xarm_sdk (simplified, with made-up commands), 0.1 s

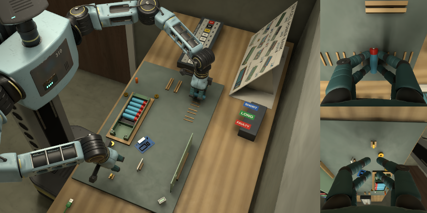R 458 -157 104, -5 31 -95, -99 -14 1, 12, tips 19 -14 131, 19 14 131, -19 14 131, -19 -14 131. L 578 325 37, 0 0 -100, -9 100 0, 12, tips 19 14 130, 19 -14 130, -19 -14 130, -19 14 130. Base. Camera 890 -573 1199, -29 52 -80, 87 49 0
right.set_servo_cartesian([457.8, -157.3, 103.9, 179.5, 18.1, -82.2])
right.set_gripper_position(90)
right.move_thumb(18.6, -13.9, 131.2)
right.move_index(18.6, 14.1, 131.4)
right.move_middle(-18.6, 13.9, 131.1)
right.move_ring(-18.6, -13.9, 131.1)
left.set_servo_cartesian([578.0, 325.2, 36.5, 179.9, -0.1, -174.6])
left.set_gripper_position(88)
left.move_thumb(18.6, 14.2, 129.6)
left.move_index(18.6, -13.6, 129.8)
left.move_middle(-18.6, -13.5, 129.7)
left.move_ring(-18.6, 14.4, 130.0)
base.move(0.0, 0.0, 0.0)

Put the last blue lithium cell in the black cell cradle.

right.set_servo_cartesian([457.5, -157.5, 104.1, 179.6, 18.2, -82.2])
right.set_gripper_position(88)
right.move_thumb(18.6, -13.6, 130.9)
right.move_index(18.6, 14.0, 131.4)
right.move_middle(-18.6, 13.6, 131.4)
right.move_ring(-18.6, -13.6, 131.4)
left.set_servo_cartesian([567.3, 311.9, 65.7, 179.9, -0.1, -184.1])
left.set_gripper_position(0)
left.move_thumb(18.6, 0.3, 123.6)
left.move_index(18.6, 6.1, 119.7)
left.move_middle(-18.6, 6.2, 119.6)
left.move_ring(-18.6, -6.0, 120.0)
base.move(-0.1, 0.0, 0.0)
